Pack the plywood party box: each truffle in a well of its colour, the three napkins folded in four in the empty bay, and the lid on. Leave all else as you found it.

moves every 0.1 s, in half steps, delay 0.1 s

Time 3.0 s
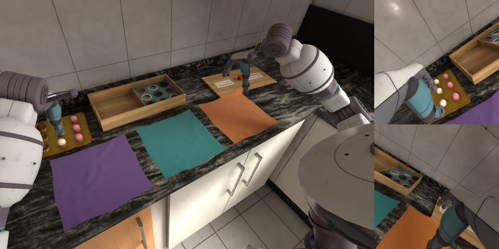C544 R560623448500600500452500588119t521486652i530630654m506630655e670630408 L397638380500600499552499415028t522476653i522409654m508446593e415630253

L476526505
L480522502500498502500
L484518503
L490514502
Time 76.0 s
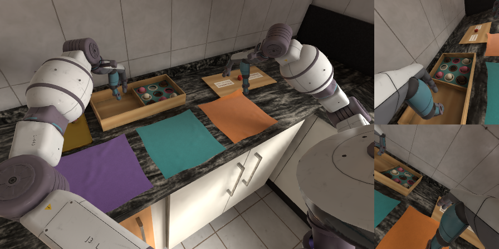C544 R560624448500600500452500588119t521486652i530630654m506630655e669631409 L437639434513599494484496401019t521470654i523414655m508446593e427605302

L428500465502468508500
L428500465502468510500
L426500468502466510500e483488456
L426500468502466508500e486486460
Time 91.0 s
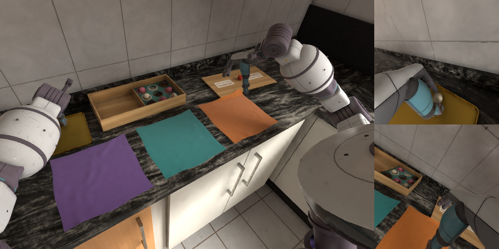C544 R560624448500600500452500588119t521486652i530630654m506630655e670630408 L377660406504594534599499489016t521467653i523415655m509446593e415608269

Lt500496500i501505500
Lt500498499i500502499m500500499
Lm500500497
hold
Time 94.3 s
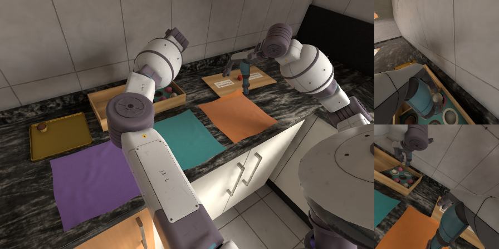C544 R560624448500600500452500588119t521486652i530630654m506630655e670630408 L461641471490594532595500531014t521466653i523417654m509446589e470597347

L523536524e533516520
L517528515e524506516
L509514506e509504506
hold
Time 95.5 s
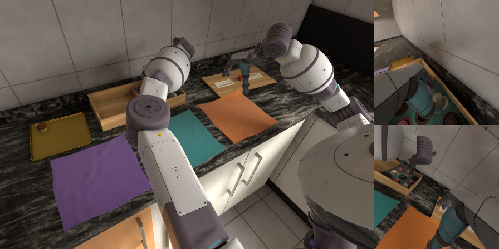C544 R560624448500600500452500588119t521486652i530630654m506630655e670630408 L467651476489594532595500531014t521466653i523417654m509446589e479602354

L500520502
L500512502
hold
hold
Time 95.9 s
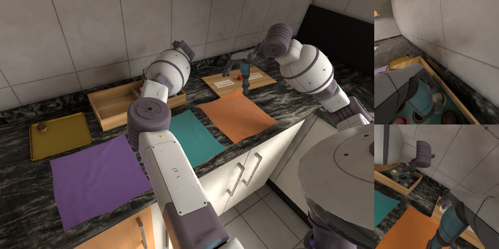C544 R560624448500600500452500588119t521486652i530630654m506630655e670630408 L467655477489594532595500531014t521466653i523417654m509446589e480605354

hold
Lt500499500i500501500
Lt501500500i500501500
Lt500501500i500499500
Lt500501500i500499500
Lt500501500i500498500
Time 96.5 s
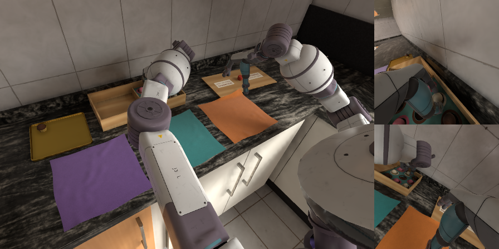C544 R560624448500600500452500588119t521486652i530630654m506630655e670630408 L467655477489594532595500531015t522466653i523417655m509446589e480605354

Lt500502500
Lm500500502
Lt500502500m500500503
hold
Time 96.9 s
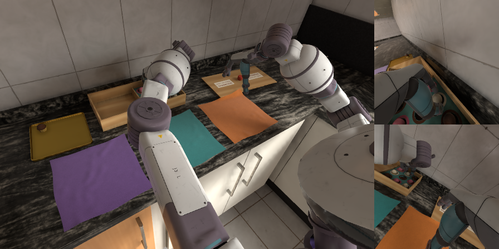C544 R560624448500600500452500588119t521486652i530630654m506630655e670630408 L467655477489594532595500531018t521468653i523415655m509446590e480605354

Lt500501500m500500502
hold
L500490498
L499470496
L494448489
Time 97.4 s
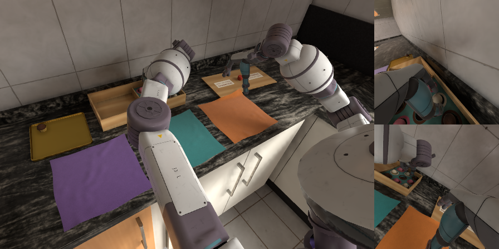C544 R560624448500600500452500588119t521486652i530630654m506630655e670630408 L467653476489594532595500531019t521469653i523415655m509446592e480604354

L481430475e472456481
L460436461498502498500
L441458451496508499500
L426484447494512499500
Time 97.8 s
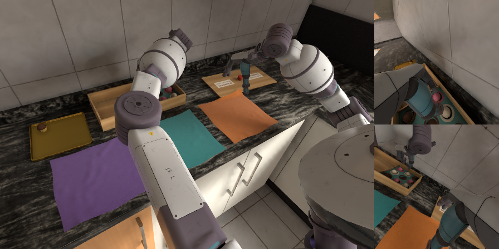C544 R561623448499600500452499588119t521486652i530630654m506630655e670630408 L461640470490594532595500530019t521469653i523415655m509446592e474597350

Re500498500 L420498445491514498500e421490440
L419502443489516498500e425488440
L419498443490516500500
L419498443490516500500
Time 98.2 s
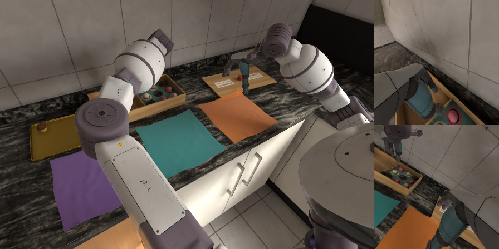C544 R560623448500600500452500588119t521486652i530630654m506630655e670630408 L444639458493596527598502520019t521469653i523415655m509446592e456594337

L419504443489516498500
L420502445491514498500e442494436
L419500443492514500500e446494435
L419498443492516500500e451498436
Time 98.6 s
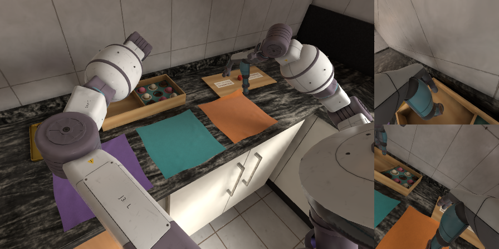C544 R560624448500600500452500588119t521486652i530630654m506630655e670630408 L427640446496598521600502508019t521469653i523415655m509446592e443594324

L419496443492516500500e455498438
L419498443490514500500e461496438
L419502443490514500500e463502438
L422500444492516500500e464504442
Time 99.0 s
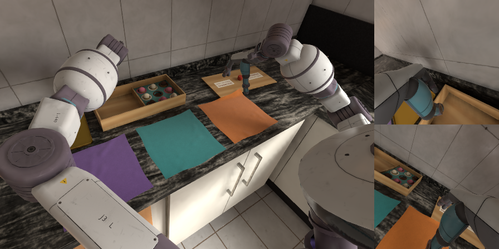C544 R560623448500600500452499588119t521486652i530630654m506630655e670630408 L410639433498599514600503497019t521469653i523415655m509446592e433594310

L422502444492516500500e468504443
L419498443492516500500e472498442
L419502443490514500500
L420498445492514500500
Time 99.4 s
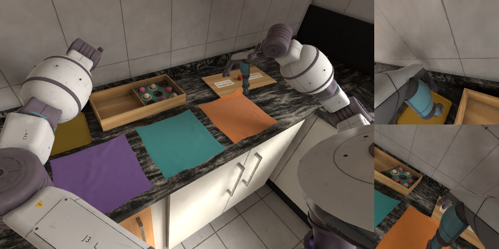C544 R560624448500600500452500588119t521486652i530630654m506630655e670631408 L392640421499600507599502484019t521469653i523415655m509446592e426594298

L422498444492516500500
L421506442492514500500e481506455
L426516445494512499500e484506458
L435528452496508501500e486510458
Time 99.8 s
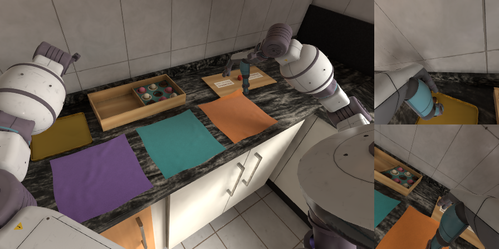C544 R560623448500600500452499588119t521486652i530630654m506630655e670630408 L375640408500600501597500474019t521469653i523415655m509446592e422596288

L447544460
L460536471
L471532477
L485518487
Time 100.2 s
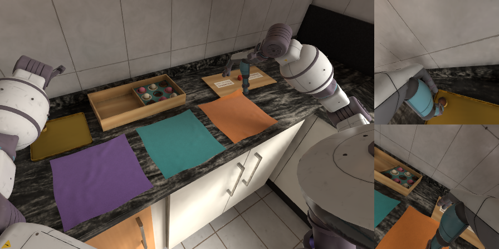C544 R560624448500600500452500588119t521486652i530630654m506630655e670630408 L365648400500600500596500471019t521469653i523415655m509446592e419599280

L495508495
hold
L500500500
hold
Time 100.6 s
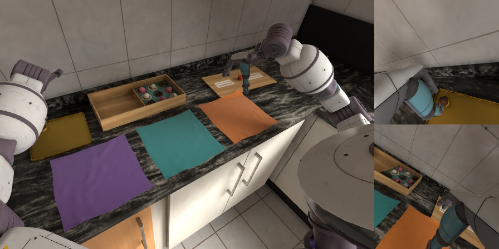C544 R560624448500600500452500588119t521486652i530630654m506630655e670630408 L364649399500600500596500472019t521469653i523415655m509446592e418600279

hold
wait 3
L500512500t500504500i499496500
L500526500t500505500i499495500
L500532500
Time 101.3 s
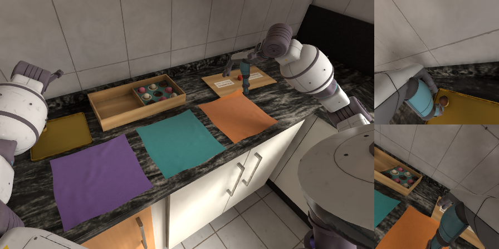C544 R560624448500600500452500588119t521486652i530630654m506630655e670630408 L364651399500600500596500472021t521471653i522413655m509446592e418601279

L500530500
L502532502e500506498
L502530502
L500516502
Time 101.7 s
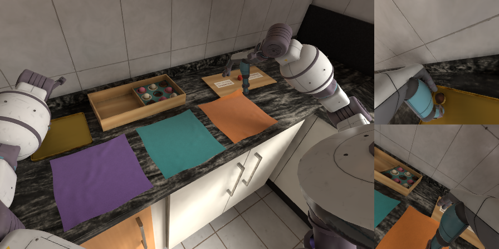C544 R560623448500600500452500588119t521486652i530630654m506630655e670630408 L364658399500600500596500472026t521474653i522410655m509446592e418603278

L500506500
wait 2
Lt500497500i500501500
Lt500494500i500505500
hold
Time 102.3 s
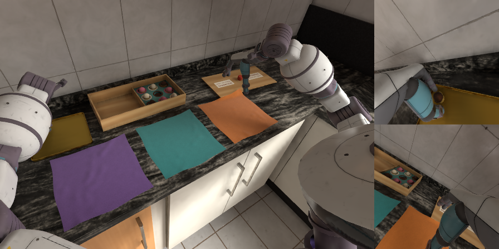C544 R560624448500600500452500588119t521486652i530630654m506630655e670630408 L364659399500600500596500472026t521474653i522410655m509446592e418604279

Lt500495500i500505500
Lt500496500i500505500
Lt500496500i501505500
Lt500496500i501505500
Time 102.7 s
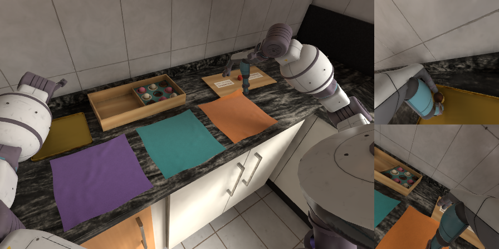C544 R560624448500600500452500588119t521486652i530630654m506630655e670630408 L364659399500600500596500472016t521467653i523415655m509446592e418604279

Lt500501500i500501500
Lt500499499i500502499m500500499
Lm500500497
Lt500496500i500503500
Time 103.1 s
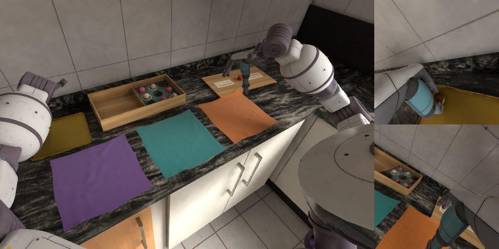C544 R560624448500600500452500588119t521486652i530630654m506630655e670630408 L364659399500600500596500472015t521467653i523418655m509446592e418604279

Lm500500497
hold
L500496500
L500480500m500500499
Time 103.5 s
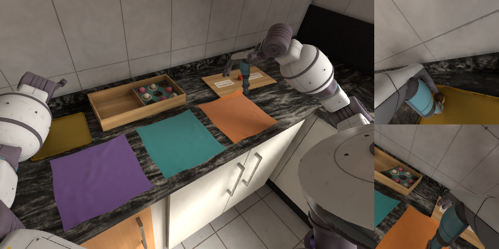C544 R560624448500600500452500588119t521486652i530630654m506630655e670630408 L364659399500600500596500472013t521466654i523418655m509446589e418604279

L502458502
L514434507
L529422515e507466513
L548428527e511466524
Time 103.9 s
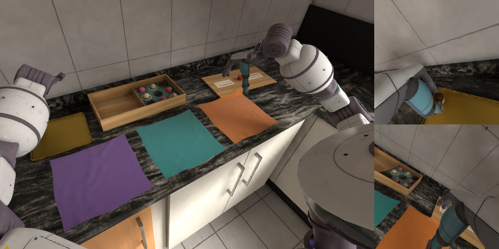C544 R560624448500600500452500588119t521486652i530630654m506630655e670630408 L365651400500600500596500472013t521466654i523418655m509446588e418601279

L562444537e514468528
L576474546
L582490551
L586500552e518490547
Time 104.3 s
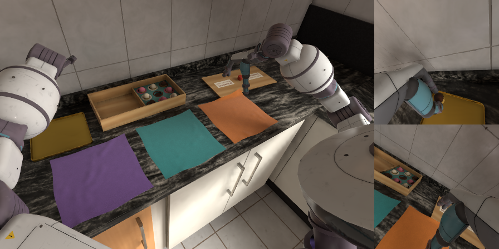C544 R560624448500600500452500588119t521486652i530630654m506630655e670630408 L378639407500600500596500472013t521466654i523418655m509446588e421595284

L586500552e520490547
L588498552e522490547
L588500552e524492550
Re500500500 L586498552
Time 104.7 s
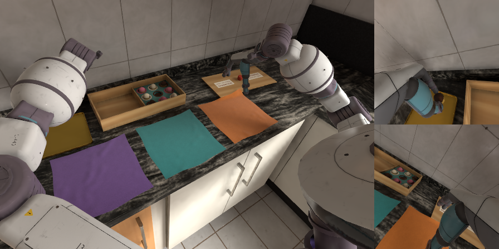C544 R560624448500600500452500588119t521486652i530630654m506630655e670630408 L396639418500600500596500472013t521466654i523418655m509446588e425593294

L586502552
L586496552
L587504550
L586500552
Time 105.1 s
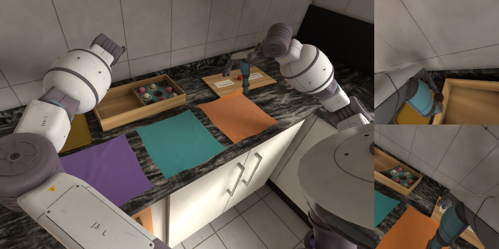C544 R560624448500600500452500588119t521486652i530630654m506630655e670630408 L415639429500600500596500472013t521466654i523418655m509446588e431592306

L586500554e540496557
L586500552e545490560
L588500552
L588498552
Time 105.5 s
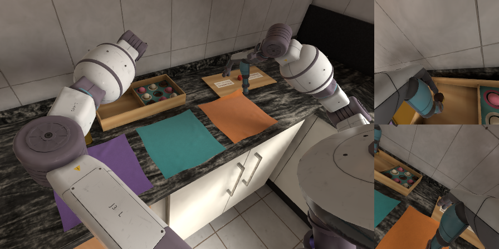C544 R560624448500600500452500588119t521486652i530630654m506630655e669630409 L433639440500600500596500472013t521466654i523418655m509446588e439591318

L586500552e553498559
L586500552e557498560
L586500552e560496557
L585504550t501498499e562500557
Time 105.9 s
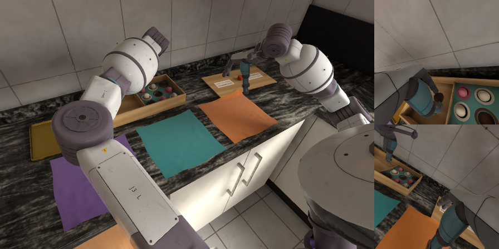C544 R560623448500600500452500588119t521486652i530630654m506630655e670630408 L452639452500600500596500472013t521466654i523418655m509446588e451591331

L581508547e562502553
L565522538
L546536527
L530540518
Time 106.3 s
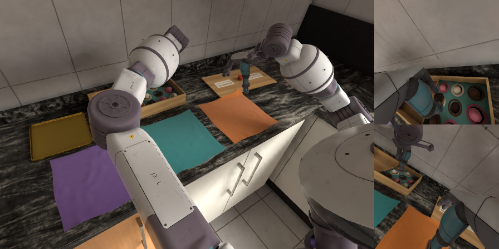C544 R560623448500600500452500588119t521486652i530630654m506630655e670630408 L469641462500600499596500472013t522466653i523418655m509446588e464591342

L521532512
L511516506502500500500
hold
hold
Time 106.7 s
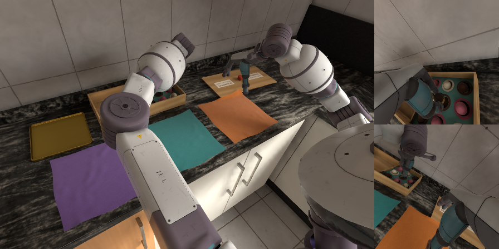C544 R560624448500600500452500588119t521486652i530630654m506630655e670630408 L474648464500600500596500472013t522466653i523418655m509446588e467595345

hold
hold
hold
L498500500
L498500500
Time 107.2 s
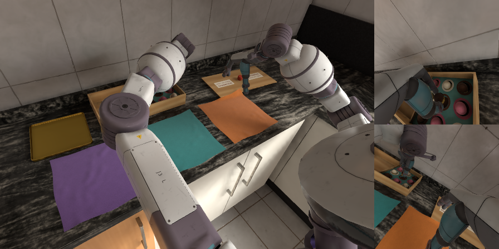C544 R560624448500600500452500588119t521486652i530630654m506630655e670630408 L474648464500600500596500472013t522466653i523418655m509446588e467595345

hold
hold
L500510500
L502518500
L502522500
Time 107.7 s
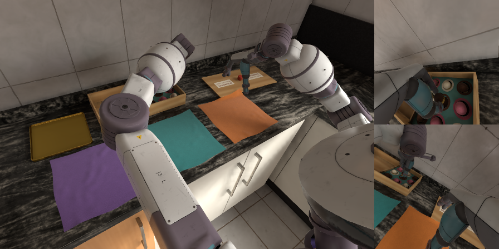C544 R560624448500600500452500588119t521486652i530630654m506630655e670630408 L474649464500600500596500472013t522466653i523418655m509446588e467596345

L500522502
L500522502
L500518500
L502510500e500498500
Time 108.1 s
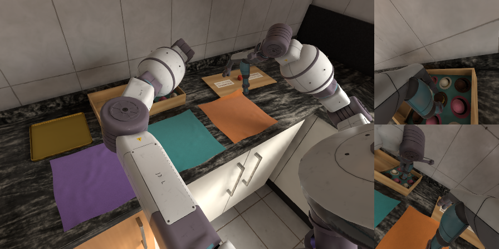C544 R560624448500600500452500588119t521486652i530630654m506630655e670630408 L474654465500600500596500472013t522466653i523418655m509446588e466599346

L500504500
hold
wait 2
Lt500498500
Lt500499500i500501500
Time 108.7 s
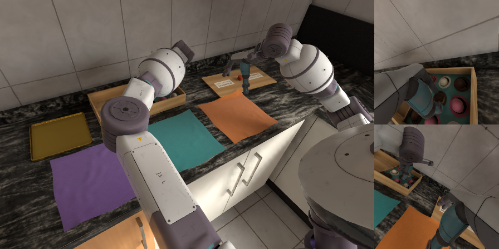C544 R560624448500600500452500588119t521486652i530630654m506630655e670630408 L474655465500600500596500472013t522466653i523418655m509446588e466598345

Lt500501500i500499500
hold
Lt500501500i500499500
Lt500501500i500499500
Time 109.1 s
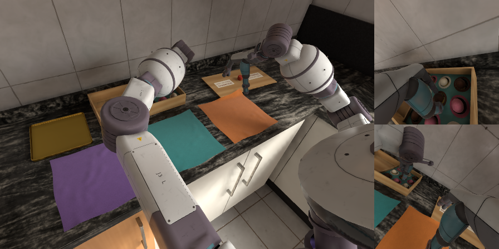C544 R560624448500600500452500588119t521486652i530630654m506630655e670630408 L474655465500600500596500472015t522467653i523417655m509446588e466598345

Lt500503500i499497500
Lt500505500i499494500m500500502
Lt500504500i499496500m500500503
Lt500502500i500498499
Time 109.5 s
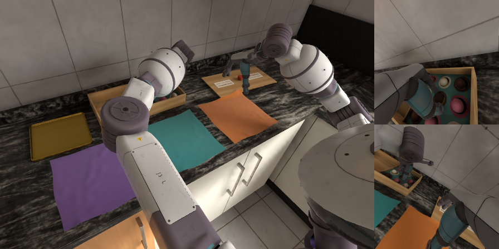C544 R560624448500600500452500588119t521486652i530630654m506630655e670630408 L474655465500600500596500472019t521469653i522414655m509446588e466598345

Lm500500503
hold
hold
hold
L500480500t500499500i500501500
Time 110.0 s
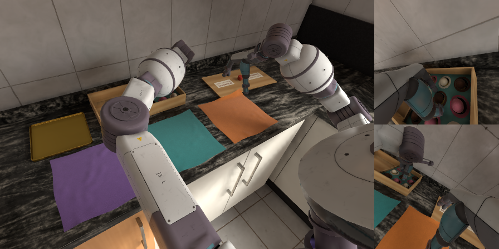C544 R560624448500600500452500588119t521486652i530630654m506630655e670630408 L474655465500600500596500472022t521472653i522413654m509446592e466598345

L500458500t500497500
L499438496500504500500m500500498
L499436494498508500500t500499500i500499500m500500501
Re500502500 L492454489500520500500t500501500i500501500e475472476
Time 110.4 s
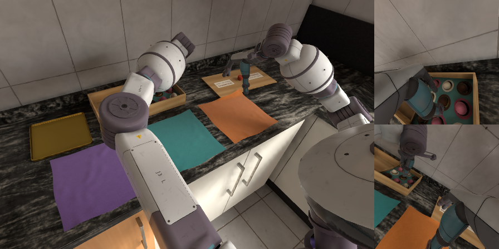C544 R560624448500600500452500588119t521486652i530630654m506630655e670630408 L474645464500600500595500470019t521469653i522413654m509446591e466595345

L489480486500532500500e456482464
L486496482500538498500i500501500
L486500482500538498500
L486498480500538500500
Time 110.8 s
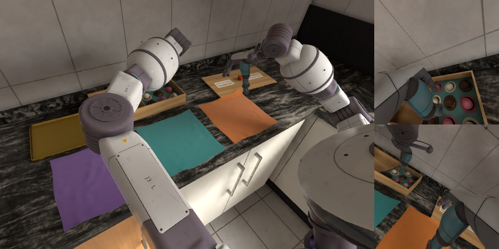C544 R560624448500600500452500588119t521486652i530630654m506630655e670630408 L472641461500600500586500449020t521470653i523414655m509446593e459591339

L488498480500538500500
L486498482500536498500e456504456
L486500482500536498500e459504457
L486500482502538498500e459508457
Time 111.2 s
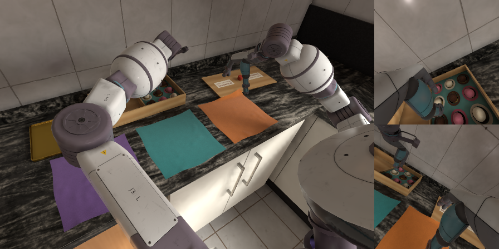C544 R560624448500600500452500588119t521486652i530630654m506630655e670630408 L469640457500600499569500427020t521470653i523414655m509446593e449592330

L486500482502538498500
L486498480500538498500
L486500480500538498500
L486500482500538500500
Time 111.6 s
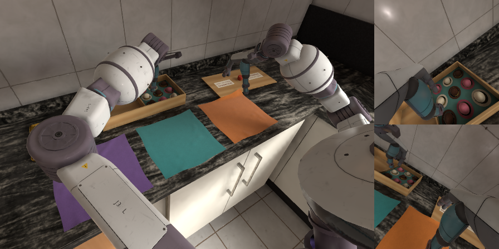C544 R560624448500600500452500588119t521486652i530630654m506630655e670630408 L466640453500600500545500411020t521470653i523414655m509446593e441595321

L486500482500536500500
L488500482500536498500
L488500482500538498500e481510475
L486498482500538498500
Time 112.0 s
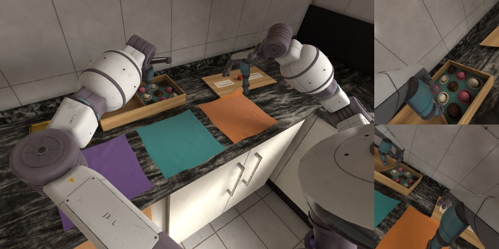C544 R560624448500600500452500588119t521486652i530630654m506630655e670630408 L464640449500600500519500402020t521470653i523414655m509446593e435599315

L486496482500536498500
L486500480500536498500
L486500482500538500500
L486500482500538500500
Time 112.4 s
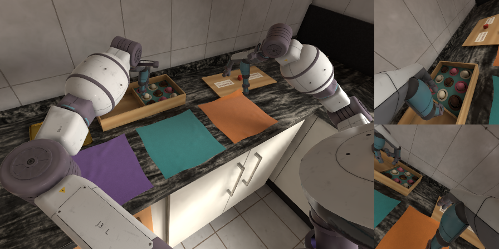C544 R560624448500600500452500588119t521486652i530630654m506630655e670630408 L461639445500600500491500400020t521470653i523414655m509446593e432602310

L488500482500538498500
L488500482500538498500
L486498482500538500500e498510500
L486500482498536500500
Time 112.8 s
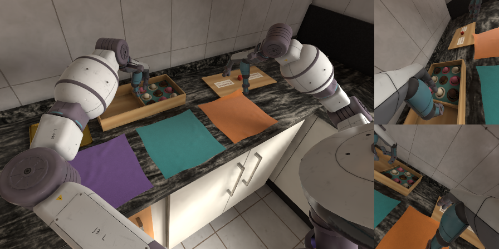C544 R560623448500600500452500588119t521486652i530630654m506630655e670630408 L458639442500600501463501407020t521470653i523414655m509446593e430606308

L486498482498536500500
L488498482500538500500
L488500482500538500500
L488498482498538498500
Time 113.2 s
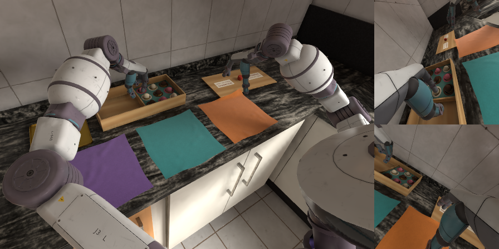C544 R560623448500600500452500588119t521486652i530630654m506630655e669631409 L455639438500600501439501421020t521470653i523414655m509446593e431609309

L489500484498536498500
L489500486498532500500e512494518
L489500488498528500500
L494496489500522500500
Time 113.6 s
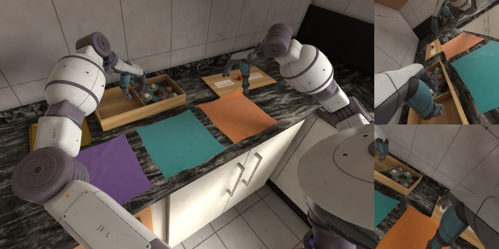C544 R560624448500600500452500588119t521486652i530630654m506630655e669630409 L453639434501600500421501439020t521470653i523414655m509446593e433610312

L496502493498514500500
L495500497498508502500
hold
L500500500500500500500
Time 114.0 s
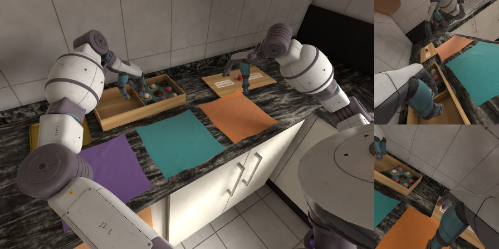C544 R560624448500600500452500588119t521486652i530630654m506630655e670630408 L452639433500600500415500447020t521470653i523414655m509446593e434610315

hold
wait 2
B496500501
B483500500
B467500500
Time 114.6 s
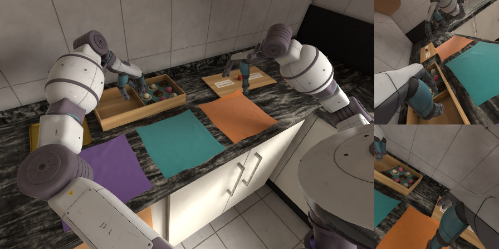C544 R560624447500600500452500588119t521486652i530630654m506630655e670630408 L452639432500600500415500447020t521470653i523414655m509446593e434610314

B455500499
B451500500
B456500500
B469500500
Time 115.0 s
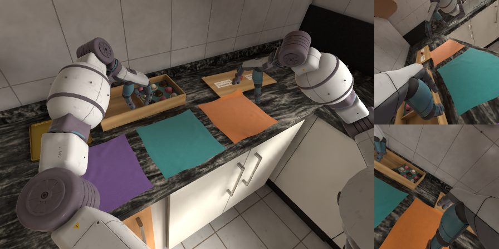C544 R570623430499600501452499588119t521486652i530630654m506630655e678630393 L462637415500600500415500447020t521470653i523414655m509446593e443610300

B487500499
hold
L496508509
hold
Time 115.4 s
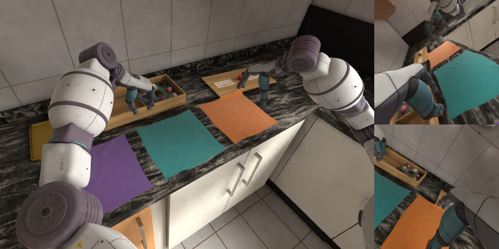C544 R573624426500600500452499588119t521486652i530630654m506630655e682630386 L465639411500600500415500447020t521470653i523414655m509446593e446610292

hold
hold
hold
hold
